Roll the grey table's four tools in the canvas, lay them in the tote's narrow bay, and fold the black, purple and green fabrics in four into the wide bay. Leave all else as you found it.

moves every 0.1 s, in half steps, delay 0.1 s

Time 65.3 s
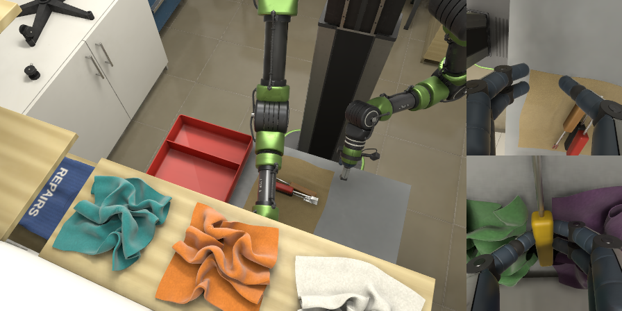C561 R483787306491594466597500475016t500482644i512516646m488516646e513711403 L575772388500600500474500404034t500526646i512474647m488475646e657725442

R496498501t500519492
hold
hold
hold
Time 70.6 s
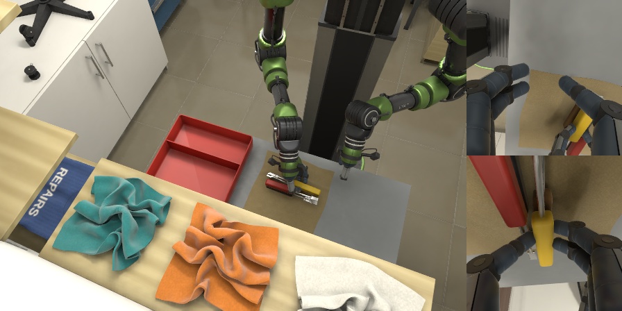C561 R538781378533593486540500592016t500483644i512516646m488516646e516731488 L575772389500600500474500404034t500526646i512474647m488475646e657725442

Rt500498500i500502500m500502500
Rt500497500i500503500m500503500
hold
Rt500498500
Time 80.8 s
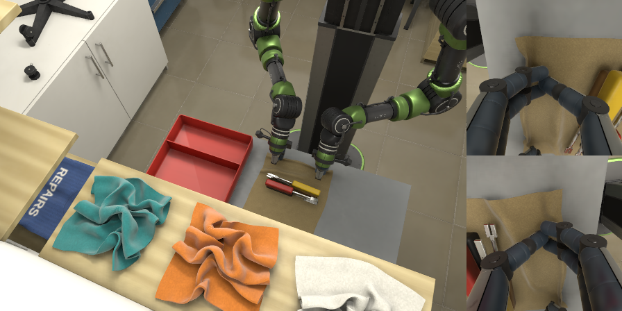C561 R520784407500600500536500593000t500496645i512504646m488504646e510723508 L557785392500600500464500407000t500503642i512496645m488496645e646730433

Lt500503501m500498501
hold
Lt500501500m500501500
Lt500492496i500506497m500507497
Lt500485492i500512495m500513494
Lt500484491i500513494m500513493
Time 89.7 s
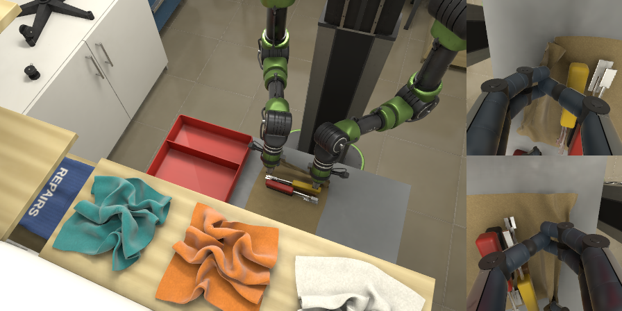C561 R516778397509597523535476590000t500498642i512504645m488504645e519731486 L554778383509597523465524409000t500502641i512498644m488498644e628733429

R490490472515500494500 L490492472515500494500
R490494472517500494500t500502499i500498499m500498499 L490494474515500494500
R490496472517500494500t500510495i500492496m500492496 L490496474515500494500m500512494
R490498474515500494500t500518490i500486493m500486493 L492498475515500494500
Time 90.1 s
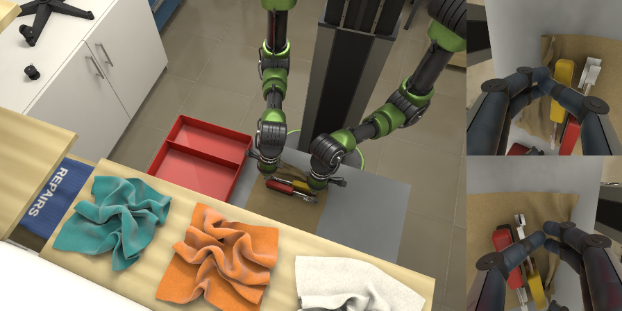C561 R514776392513594532534465587000t500493644i512507646m488506646e519733474 L552776378513594532466535413000t500501641i512497645m488497645e620734424

R493498479513500496500t500515492m500487494 L493498479513500494500
R494500485508500497500t500508496i500493497m500493497 L494500483510500498500
R497500492t500501500i500499500m500499500
R500498498502500498500t500494503i500504502m500503502
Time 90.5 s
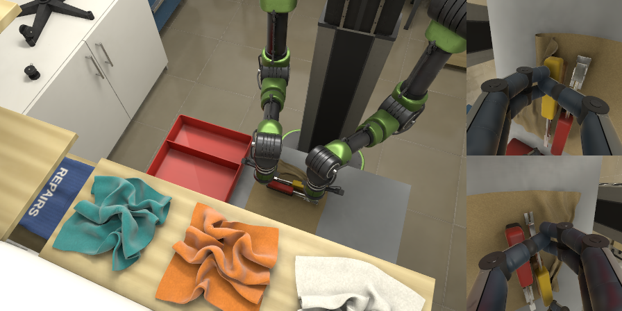C561 R513776388516590540533457584000t500498641i512503644m488503644e519734465 L550776374516590540468543416000t500501641i512497645m488498645e614733419

Rt500495502 L502498502t500493497i500507497m500508497
R502498502500500500500 Lt500499500i500502499m500502499
Ri500501500m500501500 Lt500505502i500498501m500498501
Rt500507497i500495498m500495498
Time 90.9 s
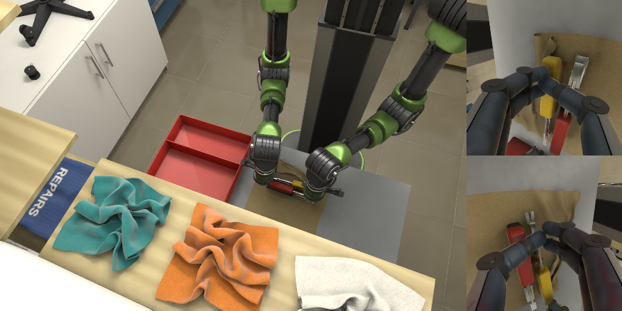C561 R513776388516590541532456584000t500493644i512506646m488505646e519734464 L550776374515590541467544416000t500502642i512497645m488497645e614733419

Rt500515493i500489495m500489495
Rt500517491i500486494m500486493 Lt500502501
Rt500514492
hold
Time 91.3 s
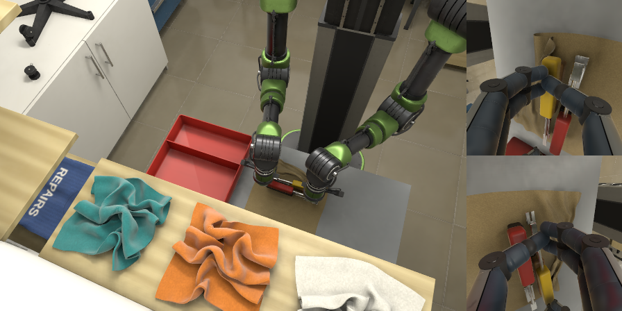C561 R513776388516590541533456584000t500498642i512503644m488503645e519734464 L550776374515590541467544416000t500506643i512495646m488496646e614733419

Ri500490495m500489494 Lt500500501m500501500
R502498502t500509495i500492496m500492496 L502498502i500501500
R502488502t500503498i500497498m500497498e500490498 L502488502e500490500
R502472502t500497501i500502501m500502501e500474498 L502472502e498474500
R500454500t500495502i500504501m500503501e501458496 L500454500t500499500e498458498
R500440500e499450496 L500440500e496450497
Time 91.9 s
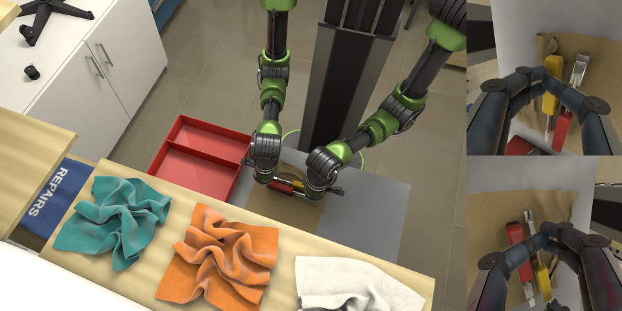C561 R513773388516590541533456584000t500496642i512504645m488504645e519732464 L550773374515590541467544416000t500506644i512496646m488496646e614732419

R500438502i500502501e499448496 L500438502e496448497
R502442502t500501500i500499500m500499500e500448498 L502442502e498448498
R502448502t500510496i500492497m500492497e500448498 L502448502e500448500
R502450502t500517490i500486493m500487493e500448498 L502450500e500448500
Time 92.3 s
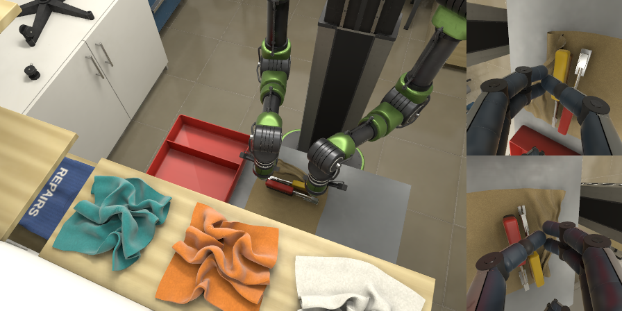C561 R513762388516590541533456584000t500494644i512506646m488505646e519723464 L550763374515590541467544416000t500505644i512495646m488496646e614723419

R502458502m500487493e500448500 L500458502e500448500
R502472502t500509495i500493496m500492496e500460500 L500472502e500462500
Rt500501500i500498500m500498500 L502488502
Rt500495503i500503502m500503502
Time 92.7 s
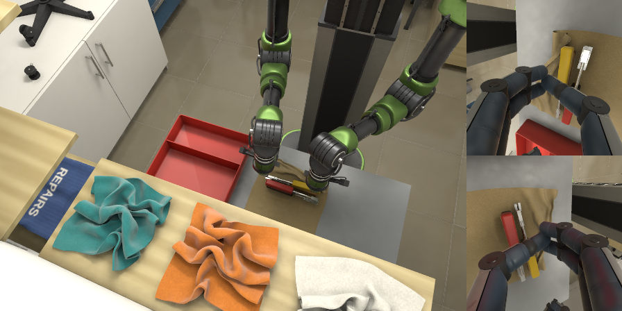C561 R513756388516590541533456584000t500498641i512503644m488503644e519714464 L550756374515590541467544416000t500505644i512495646m488496646e614714419

Rt500495502i500503501
R500498500
hold
Rt500503499i500498499m500498499
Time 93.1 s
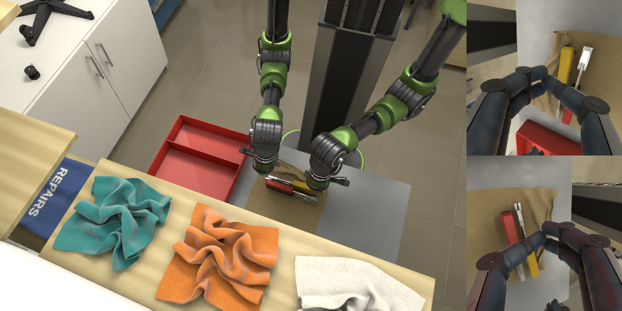C561 R513756388516590541533456584000t500493644i512506645m488505646e519714464 L550756374515590541467544416000t500505644i512495646m488496646e614713419

R499500506498506500500t500499500i500502500m500502499 L501500504498496500500t500503500i500498500m500498500
R496502512496512501500t500488502i500512502m500513501 L501504506494490499500t500514502i500487501m500487501
R493506519493522503500t500477502i500522502m500523501 L503508508488484498500t500518501i500479500m500482500
R493508523491530505500t500477501i500522501m500522501 L504512511484478498500t500523501i500479500m500477500
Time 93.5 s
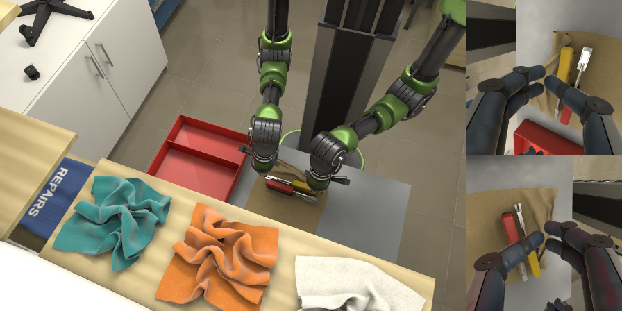C561 R512756388518590539536457583006t500488645i512511646m488511646e519714465 L550757374514591540471542414005t500512645i512490646m488490647e614713419

R490510527489536504500t500485500m500515500 L504514513480474499500i500484500
R490510529487538504500 L504516515480472499500
R487510530487538504500 L504518515480470497500
R489510531487538506500 L502516512480470497500t500501500
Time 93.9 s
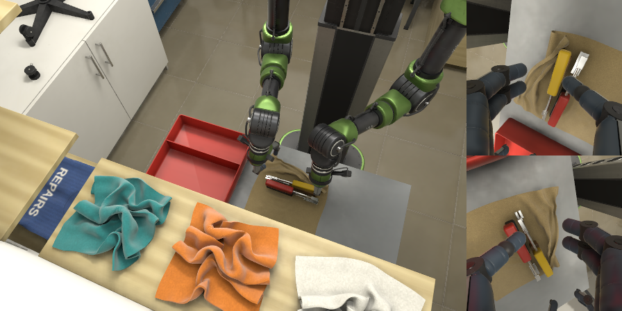C561 R510758393523593528555464575043t500469645i512529647m488529647e520713473 L551759376509595531485532406043t500531646i512471647m488471646e618714423

R490512529489538506500 L502516512480470497500
R492512529489538504500 L502516514482470499500
R492512529490538502500 L504518517482470499500
R492514529490538502500 L504520517484470500500
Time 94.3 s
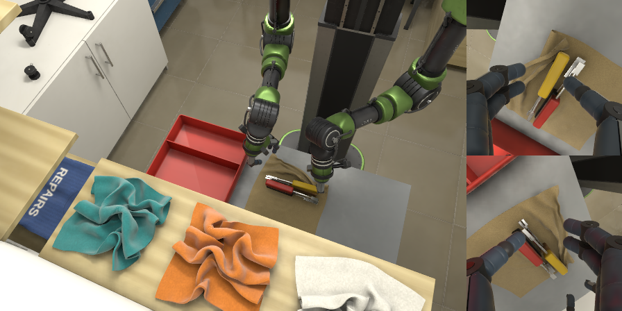C561 R508760397525595516572470563044t500469645i512530647m488530647e522712483 L551763378506598521504521402044t500531646i512471647m488470646e621714425

R493514531492538503500 L502520516484470500500
R495516532492538501500 L499520518486468500500
R495516532492540501500 L501522518486468502500
R498516530494540499500 L501522518488468502500
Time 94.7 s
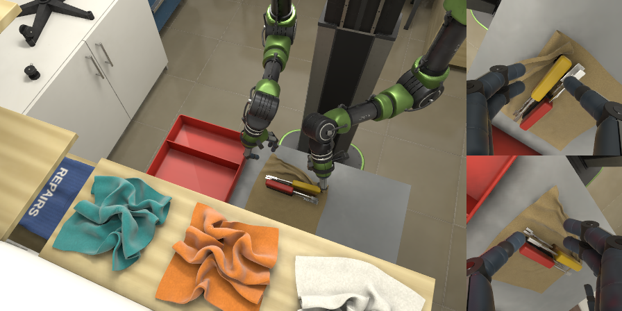C561 R507763402527596505585474545044t500469645i512530647m488530647e524710491 L551766380502599513523512403044t500531646i512471647m488470646e624714426

R499516532496540497500 L501522520488468502500
R502516531497540495500 L499522520490466502500
R501518533497540495500 L499524520489466504500
R501518533497538495500 L497524520489466504500
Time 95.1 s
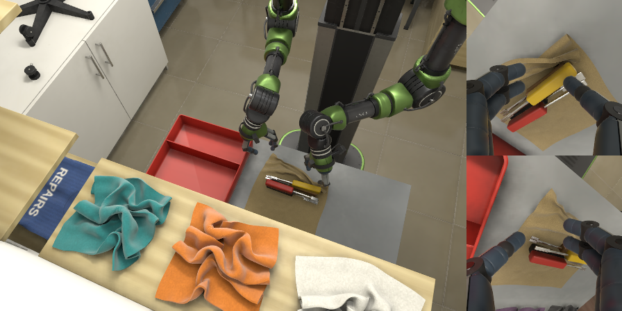C561 R507766407528596495594473523044t500469645i512530647m488530647e526707498 L551771383499600505542505409044t500531646i512471647m488470646e625714427

R501520533497538495500 L499524522489468504500
R503520533497538493500 L497522520491468505500
R502516527497534493500 L499520518492472503500
R503512521499526496500 L500516514493478503500
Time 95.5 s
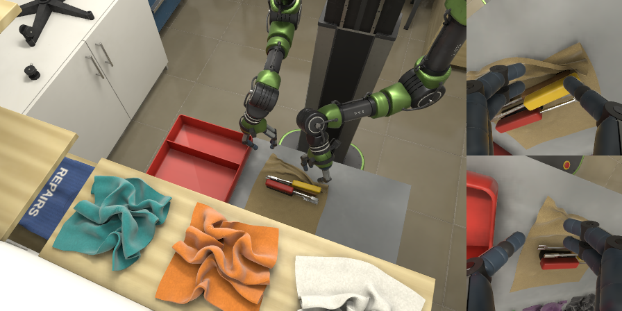C561 R507770413530594486595470502044t500469645i512530647m488530647e528705504 L550775387496600498559501419044t500531646i512471647m488470646e625714427

R502506512500516498500 L501510508496486501500
R501504506500508500500 L501504504
hold
hold
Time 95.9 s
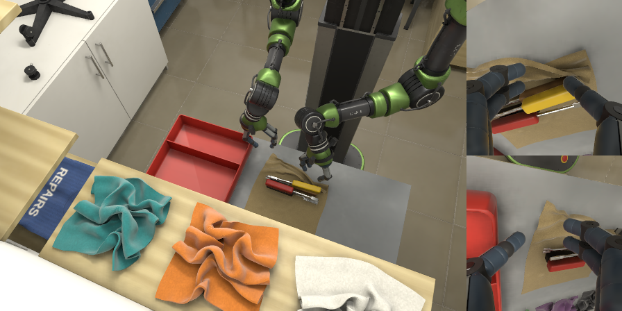C561 R508771415529594482595469492044t500469645i512530647m488530647e529703506 L550777388495600495566500424044t500531646i512471647m488470646e625714426

hold
L498506502
L496512501500500502500
L492520503
L490524502
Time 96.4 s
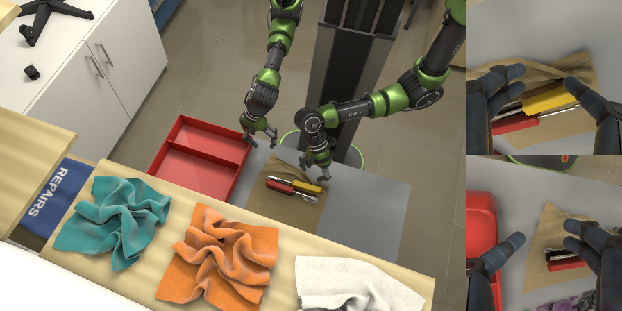C561 R507771415529594482595469492044t500469645i512530647m488530647e529703506 L550778388495600495565500424044t500531646i512471647m488470646e624714426

L488528502
L490528502498500502500
L492530503
L494530501500500500500
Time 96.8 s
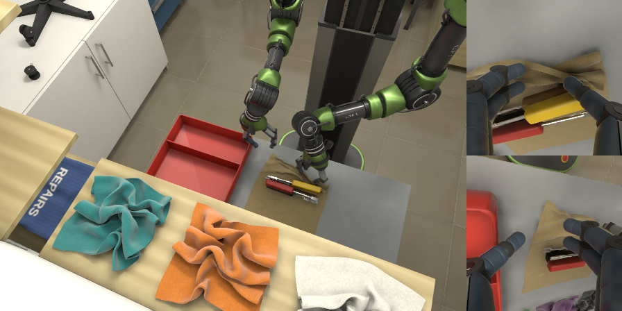C561 R507771415529594482595469492044t500469645i512530647m488530647e529703506 L548783389494600494566500424044t500531646i512471647m488470646e622714426

R502498502 L498526502
L500518500502500498500
L503510505502498498500
L505504509502496498500
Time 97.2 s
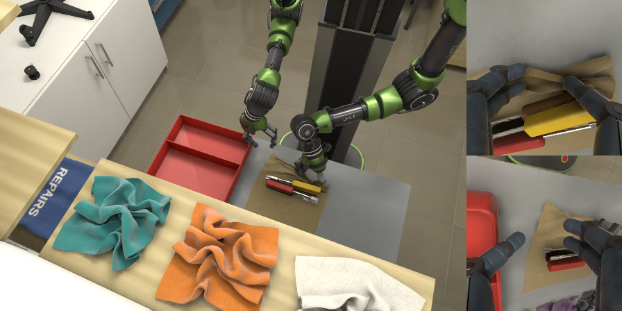C561 R507771415529594482595469492044t500469645i512530647m488530647e530703506 L547787389495600495566500424044t500531646i512471647m488470646e620714425

L506502515504492499500
L508502517504490499500
L509502520504488499500
L509502520504488499500
